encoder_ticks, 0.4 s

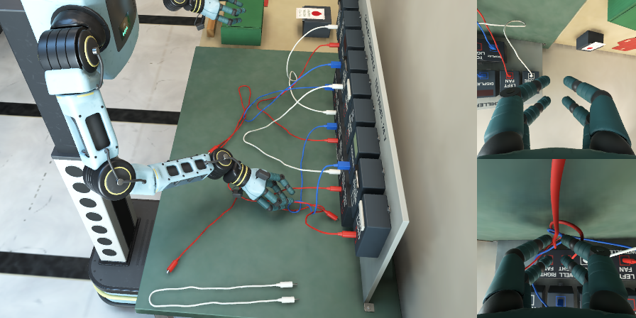R joints 9 29 -49 83 -38 -40 -4, 534 -200 44, 85 -7 -53, 8 100 0, 12, tips 19 -14 131, 19 14 131, -19 14 131, -19 -14 131. L joints 7 99 -76 136 -45 -71 46, 356 422 228, 87 31 -38, -34 94 1, 18, tips 18 18 131, 19 -17 131, -19 -17 131, -19 17 131. Torso joints 901. Base. Camera 465 -967 1112, -5 64 -76, 100 8 0
2147,2376,1496,2990,1614,1588,2002,12,19,-14,131,19,14,131,-19,14,131,-19,-14,131,2129,3177,1184,3592,1537,1240,2571,18,18,18,131,19,-17,131,-19,-17,131,-19,17,131,901,0,0,2048

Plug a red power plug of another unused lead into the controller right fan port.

2147,2378,1496,2990,1616,1590,2002,2,19,-9,131,19,9,131,-19,9,131,-19,-9,131,2129,3177,1184,3592,1537,1240,2572,19,18,18,131,19,-18,131,-19,-17,132,-19,17,131,901,0,0,2048
